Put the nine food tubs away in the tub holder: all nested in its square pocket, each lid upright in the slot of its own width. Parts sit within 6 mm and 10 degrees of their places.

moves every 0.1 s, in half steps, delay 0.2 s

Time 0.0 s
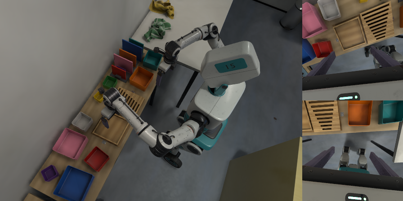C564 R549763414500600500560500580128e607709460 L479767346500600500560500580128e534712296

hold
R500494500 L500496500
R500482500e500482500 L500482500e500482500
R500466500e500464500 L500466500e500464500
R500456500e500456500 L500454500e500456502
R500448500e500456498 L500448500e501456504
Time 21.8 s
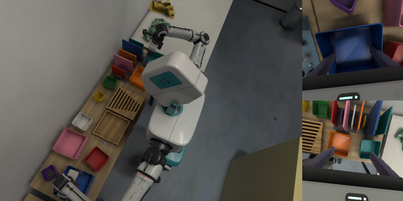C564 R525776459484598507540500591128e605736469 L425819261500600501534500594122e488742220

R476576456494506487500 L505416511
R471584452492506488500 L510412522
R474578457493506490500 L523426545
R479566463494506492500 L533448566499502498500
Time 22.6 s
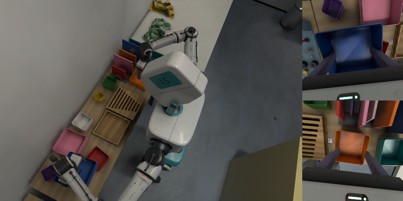C564 R517804443500600500547499588091e585732474 L435794281499600500536501593122e483740224

L547506593502504499500
L546506591
L546506591502502499500
L547506593502504499500
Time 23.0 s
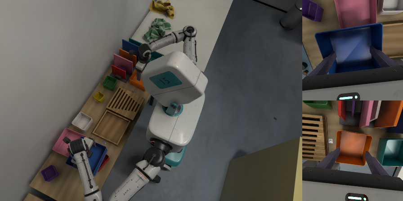C564 R516804443500600500547499588091e584731474 L445796301499600500537501593122e474742233

L547506593
L546504591502504499500e454506574
L546504591
L546506591
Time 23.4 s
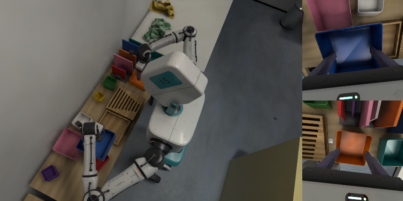C564 R516804443500600500547500588091e584731474 L456797322499600500540500592122e462745249

L545512589502504499500
L544520586
L536532569
L525542550500502500500
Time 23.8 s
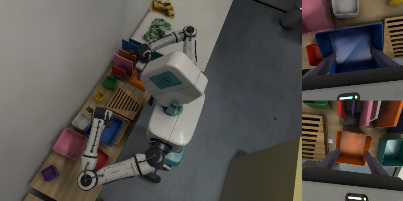C564 R516804443500600500547499588091e584731474 L466800342499600500541500591122e455748269

R500500500 L515540528
L505532511
L501516502
hold
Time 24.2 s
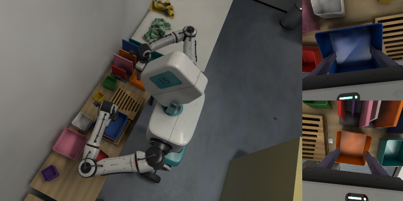C564 R516804443500600500547500588091e585731474 L469809349499600500542501591122e454752277

hold
hold
hold
hold
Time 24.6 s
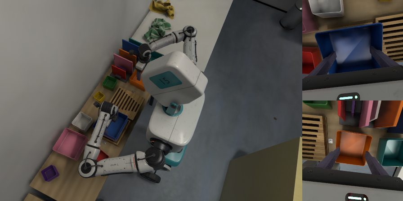C564 R516804443500600500547500588091e585731474 L469809349499600500542500591122e455753276

hold
hold
hold
hold
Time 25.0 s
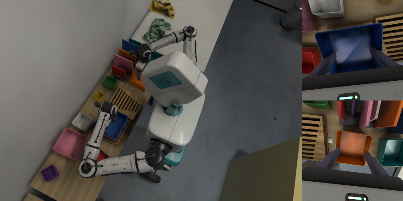C564 R516804443500600500547500588091e585731474 L469809349499600500542500591122e455753276

L502512499
L502526499502500499500
L500536500e504512494
L500538500e503510497
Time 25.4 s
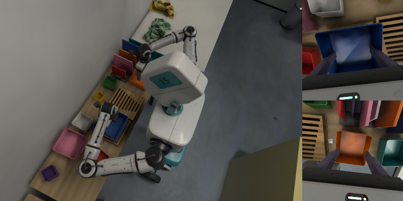C564 R516804443500600500547500588091e585731474 L470812349500600501542499591122e455754276

L500534500
L502526499500500500490
L500512500500500500490
L500502500500500500490
